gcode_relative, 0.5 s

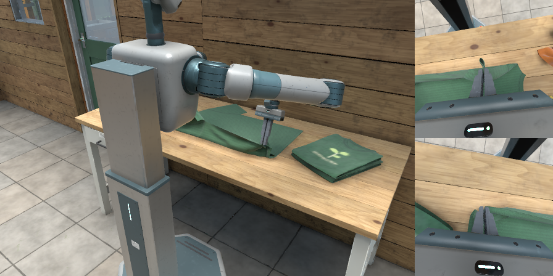R 457 -249 889, -31 0 -95, 0 100 0, 4. L 461 193 967, -31 0 -95, 0 100 0, 5. Base. Camera -790 -862 1648, 70 54 -47, 59 -80 -3

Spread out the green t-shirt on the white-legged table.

T1 G91 G1 X-0.7 Y0.7 Z0.0 A0.0 B0.0 C0.0 S6.6
T2 G91 G1 X-1.4 Y-0.2 Z-0.1 A0.0 B0.0 C0.0 S6.7
M100 (base) 1.7 0.0 0.0
